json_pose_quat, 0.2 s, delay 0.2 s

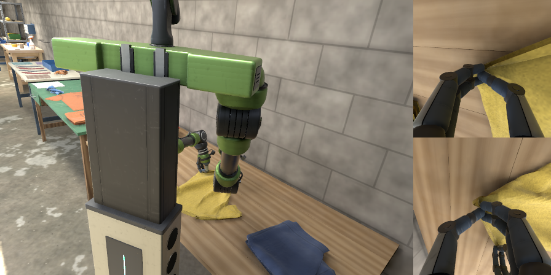R 691 -90 85, 15 -5 -99, -97 21 -16, 0, tips 0 -4 141, 12 5 144, -12 4 144. L 695 95 26, 31 14 -94, -48 -83 -28, 0, tips 0 1 140, 12 -4 144, -12 -1 144. Base. Camera -633 -384 850, 87 31 -39, 36 -93 7
{"right": {"position": [0.691, -0.090, 0.085], "rotation": [0.044, -0.626, 0.775, -0.069], "gripper": 0.000, "thumb": [0.000, -0.004, 0.141], "index": [0.012, 0.005, 0.144], "middle": [-0.012, 0.004, 0.144]}, "left": {"position": [0.695, 0.095, 0.026], "rotation": [0.113, -0.948, 0.268, -0.131], "gripper": 0.000, "thumb": [0.000, 0.001, 0.140], "index": [0.012, -0.004, 0.144], "middle": [-0.012, -0.001, 0.144]}, "base": [0.000, 0.000, 0.000]}

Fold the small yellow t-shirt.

{"right": {"position": [0.690, -0.096, 0.083], "rotation": [0.037, -0.627, 0.775, -0.072], "thumb": [0.000, 0.014, 0.130], "index": [0.012, -0.010, 0.136], "middle": [-0.012, -0.010, 0.136]}, "left": {"position": [0.696, 0.090, 0.024], "rotation": [0.112, -0.947, 0.272, -0.131], "thumb": [0.000, -0.016, 0.130], "index": [0.012, 0.013, 0.135], "middle": [-0.012, 0.013, 0.135]}}
